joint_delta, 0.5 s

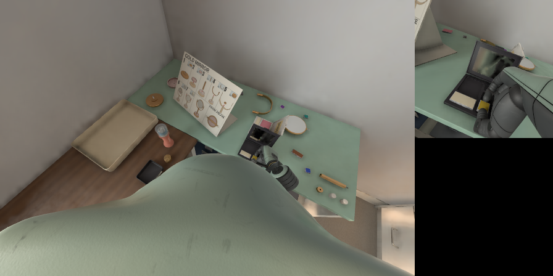R joints 56 -8 132 33 -98 -14, 388 -200 14, 12 30 -95, 92 -39 -1, 9, tips 22 35 129, 24 74 131, 8 53 80, -13 50 71. Torso joints 517. Base. Camera 94 10 719, 47 7 -88, 15 -99 0

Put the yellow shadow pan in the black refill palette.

R500495493500510493498t499500500i500498499m500500499r500500499 B500500500
